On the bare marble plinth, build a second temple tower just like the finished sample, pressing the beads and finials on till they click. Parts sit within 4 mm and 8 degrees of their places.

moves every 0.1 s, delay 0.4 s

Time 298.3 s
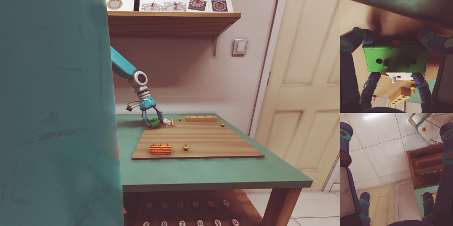C516 R591448166500600500450500586126t500427623i572500623m500572623r428500623e541415117 L480550387533595501417528547073t500543624i543500623m500457623r457500623e421456346 E560516

Lt500498499i498500499m500501499r502500499
Lt500494498i491500498m500509498r510500498
Lt500488496i484500495m500517495r518500495
Lt500485496i479500494m500522494r522500494
hold
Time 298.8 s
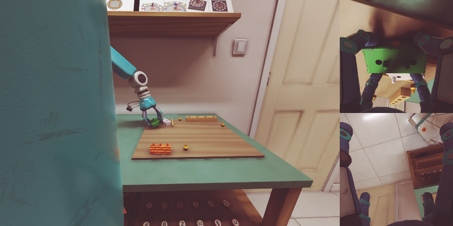C516 R591448166500600500450500586126t500427623i572500623m500572623r428500623e541415117 L480550387533595501417528547063t500537624i538500624m500461624r462500624e421456347 E560516

hold
L499498499
L499494499
L499488500
L495478500499497501500
L489470500498494501500
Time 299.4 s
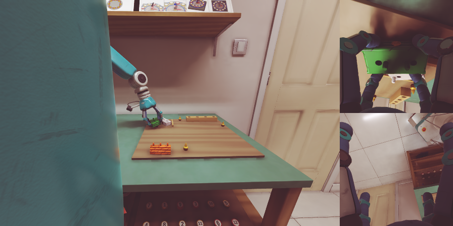C516 R591448166500600500450500586126t500427623i572500623m500572623r428500623e541415117 L480550387533595501417528547059t500536623i536500623m500464623r464500623e421456346 E560516

L477468500497489501500
L466471499496484501500
L459473499496482502500e476490475
L458475500496482503500e478492475
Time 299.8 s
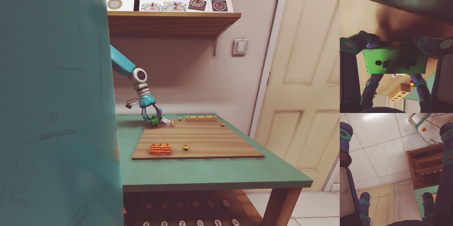C516 R591448166500600500450500586126t500427623i572500623m500572623r428500623e541415117 L478544386532595501415528544059t500536623i536500623m500464623r464500623e417453343 E560516

L458476500496483503500
L457477500495483503500
L456478500495482503500
L456479500496482503500
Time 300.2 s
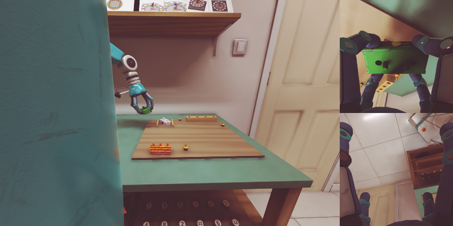C516 R591448166500600500450500586126t500427623i572500623m500572623r428500623e541415118 L464532386529596503407528522059t500536623i536500623m500464623r464500623e407449332 E560516

L456480500496483504500
L455482500496483505500
L455483500497483505500
L455484500497483505500
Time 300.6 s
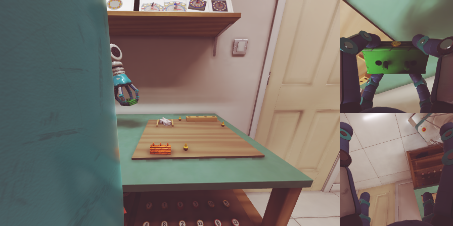C516 R591447166500600500450500586126t500427623i572500623m500572623r428500623e541415118 L445522386524597504403524495059t500536623i536500623m500464623r464500623e401445323 E560516

L454486500496483505500
L453488500496483505500
L453489500497483506500
L453490499497483506500
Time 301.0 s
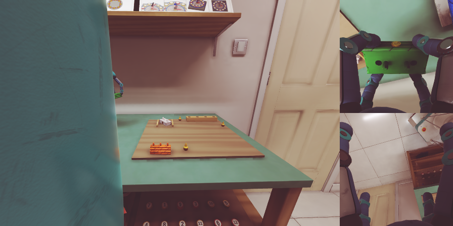C516 R591447166500600500450500586126t500427623i572500623m500572623r428500623e541415118 L428516386518598504406518472059t500536623i536500623m500464623r464500623e399442318 E560516

L454492500497483506500
L457496500497484506500
L471504500498489505500
L485511500499494503500
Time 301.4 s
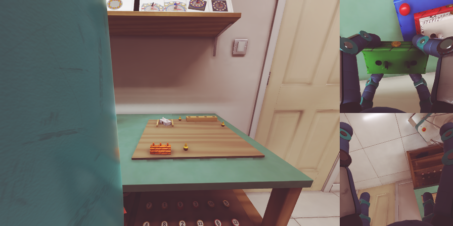C516 R591447166500600500450500586126t500427623i572500623m500572623r428500623e541415118 L405510386508600503416508446059t500536623i536500623m500464623r464500623e399439314 E560516

L495509500499497502500
L499503500
hold
L500499500
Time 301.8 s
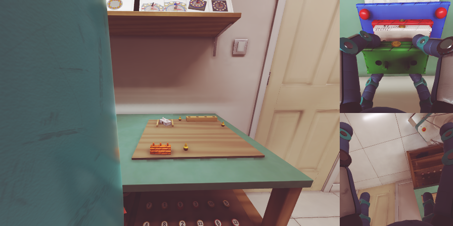C516 R591447166500600500450500586126t500427623i572500623m500572623r428500623e541415118 L390510386501600500428501430059t500536623i536500623m500464623r464500623e399440317 E560516

hold
hold
L501499500
L501499501
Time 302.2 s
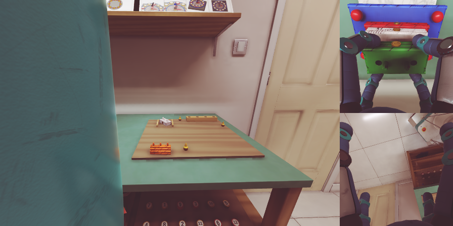C516 R591447166500600500450500586126t500427623i572500623m500572623r428500623e541415118 L389512386500600499430499429059t500536623i536500623m500464623r464500623e400440317 E560516

hold
L500499500
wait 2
L500500500501501500500
L500503499501502500500
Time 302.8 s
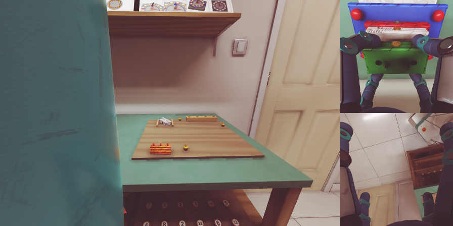C516 R591447166500600500450500586126t500427623i572500623m500572623r428500623e541415118 L389512386500600499430499429059t500536623i536500623m500464623r464500623e400440317 E560516

L499504499502502500500
L499505499501502500500
L500505499
L500505500
L500504500m499519495r520500494
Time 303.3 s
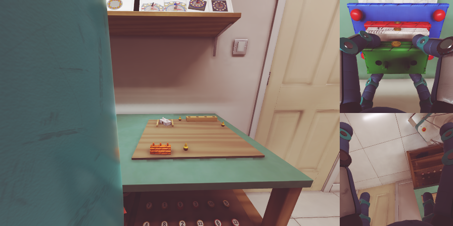C516 R591447166500600500450500586126t500427623i572500623m500572623r428500623e541415118 L389513386500600500429500430059t500536623i536500623m500464623r464500623e399441317 E560516

L500504500
L499505500m499519495
L499505500m499519495
L500504500m499519495
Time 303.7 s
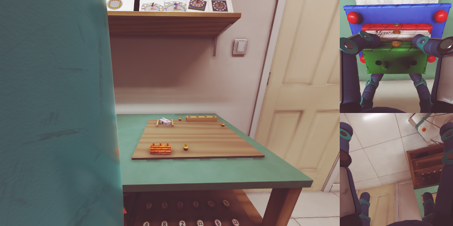C516 R591447166500600500450500586126t500427623i572500623m500572623r428500623e541415118 L389516386500600501427501431059t500536623i536500623m500464623r464500623e399441317 E560516

L500504500m499519495
L500505500m499519495
L500499500m499519495
L500499500m499520495
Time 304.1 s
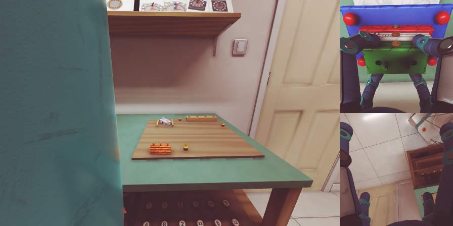C516 R591447166500600500450500586126t500427623i572500623m500572623r428500623e541415118 L389518386500600501428501431059t500536623i536500623m500464623r464500623e399442318 E560516

Lm499520495
Lm499520495
Lm499520495
Lm499520495
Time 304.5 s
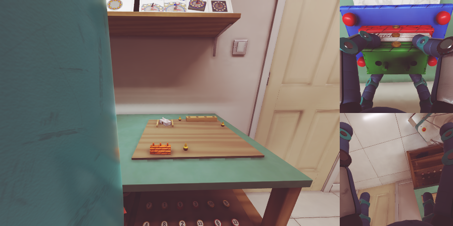C516 R591448166500600500450500586126t500427623i572500623m500572623r428500623e541415118 L389518386500600501427501431059t500536623i536500623m500464623r464500623e399442318 E560516

Lt500488497i484500496m499517496r518500495
Lt500495499i493500499m499507499r508500499
L500499500t500501500i501500500m500499500r499500500
Lt500502500i502500500m500498500r498500500
Lt500503500i503500500m500497500r497500500
L500496500t500504500i503500500m500497500r497500500
L500491500t500505500i505500500m500495500r495500500
L505483500t500504500i505500500
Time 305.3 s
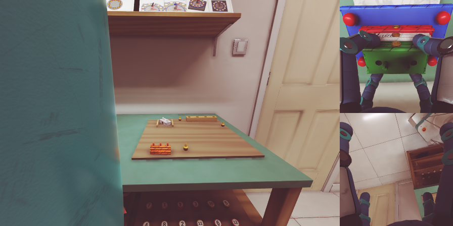C516 R591448166500600500450500586126t500427623i572500623m500572623r428500623e541415118 L389518386500600501427501431063t500538623i538500623m500462623r462500623e399442318 E560516

L512476501i503500500
L527481502500501500500m500499500
L544491503
L553499504500502500500
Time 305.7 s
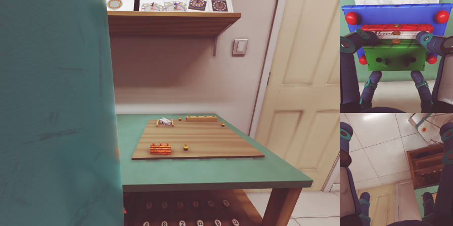C516 R591447166500600500450500586126t500427623i572500623m500572623r428500623e541415118 L390514386500600501427501431072t500543623i542500623m500458623r458500623e399441317 E560516

L554502505
L553504504500502500500
L553506504
L554508504500502499500
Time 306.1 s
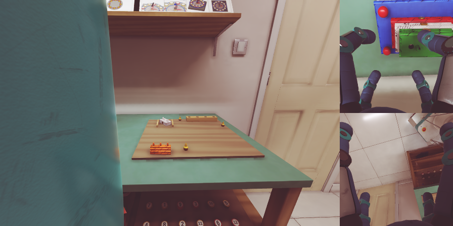C516 R591447166500600500450500586126t500427623i572500623m500572623r428500623e541415118 L406510387500600501426501432073t500544623i543500623m500457623r457500623e401438317 E560516

L553509505
L552510505499502500500
L552511504
L552513504500502500500
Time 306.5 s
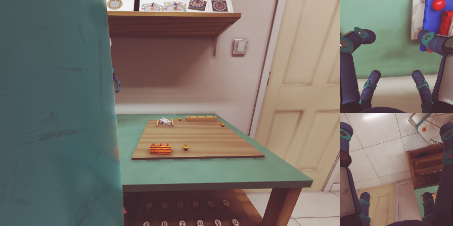C516 R591447166500600500450500586126t500427623i572500623m500572623r428500623e541415118 L430513389500600501425501434073t500544623i543500623m500457623r457500623e406438324 E560516

L552514504
L551515504500502500500
L551517504500502500500
L550518504
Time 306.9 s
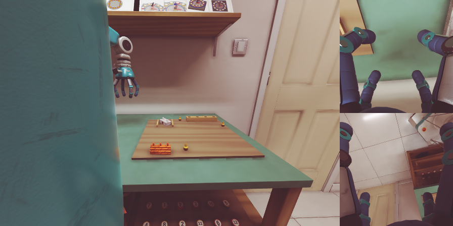C516 R591447166500600500450500586126t500427623i572500623m500572623r428500623e541415118 L452518391500600500423500436073t500544623i543500623m500457623r457500623e413443335 E560516

L550519504501502499500
L548519504
L545520504500502500500
L531521503
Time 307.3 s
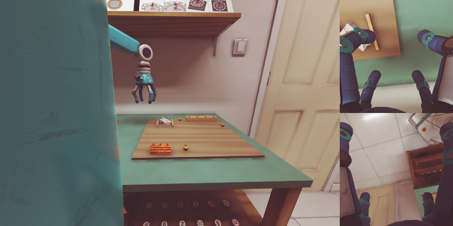C516 R591447166500600500450500586126t500427623i572500623m500572623r428500623e541415117 L475526393500600500422500438073t500544623i543500623m500457623r457500623e423454347 E560516

L515520501
L504513500
hold
hold
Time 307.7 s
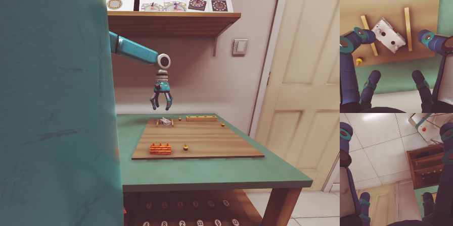C516 R591447166500600500450500586126t500427623i572500623m500572623r428500623e541415117 L492534394500600500420500440073t500544623i543500623m500457623r457500623e432463354 E560516

hold
hold
hold
L499499499
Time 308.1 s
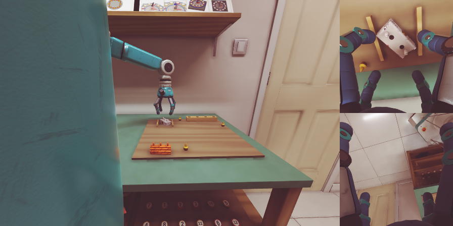C516 R591447166500600500450500586126t500427623i572500623m500572623r428500623e541415117 L494539395500600500420500440073t500544623i543500623m500457623r457500623e436467356 E560516

L499498499
hold
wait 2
Lt500490500m500506500
hold
